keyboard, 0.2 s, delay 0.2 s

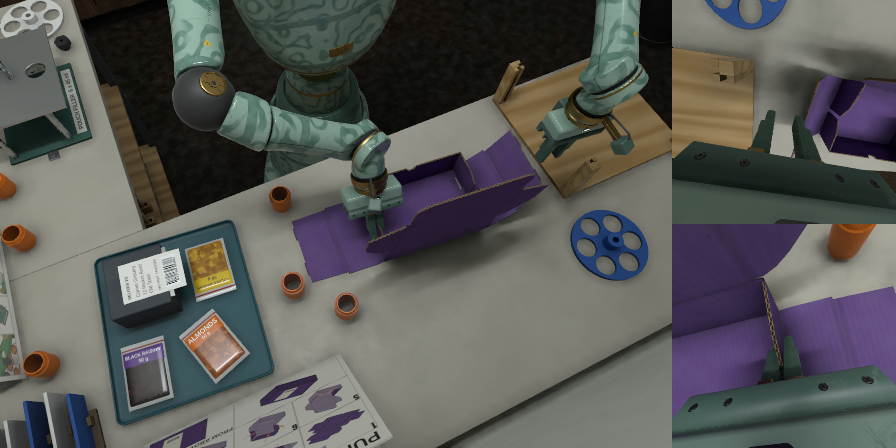R 92 888 363, 16 86 -48, -95 0 -31, 2. L 422 769 488, -4 100 -2, -94 -4 -33, 25. Camera 907, 1 92 40, 100 -1 0

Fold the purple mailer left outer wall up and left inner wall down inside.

R> x2 L> a32 f2 s11 k2 j6 z37
